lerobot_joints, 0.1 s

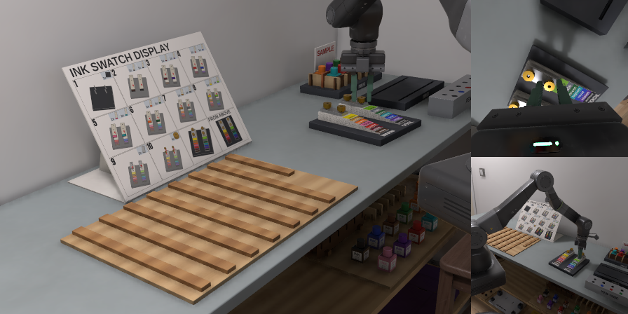R joints 8 62 63 0 55 32, 669 -148 65, 0 0 -100, -64 -77 0, 27. Torso joints 466. Base. Camera -626 911 566, 82 -43 -37, -48 -88 -4
{"j1.pos": 7.7, "j2.pos": 61.5, "j3.pos": 63.2, "j4.pos": 0.2, "j5.pos": 55.2, "j6.pos": 31.7, "grip.pos": 25, "t1.pos": 466.5, "forward.pos": 0.0, "left.pos": 0.0, "turn_left.pos": 0.0}

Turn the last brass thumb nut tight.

{"j1.pos": 7.7, "j2.pos": 61.5, "j3.pos": 63.2, "j4.pos": 0.2, "j5.pos": 55.4, "j6.pos": 5.8, "grip.pos": 25, "t1.pos": 466.5, "forward.pos": 0.0, "left.pos": 0.0, "turn_left.pos": 0.0}
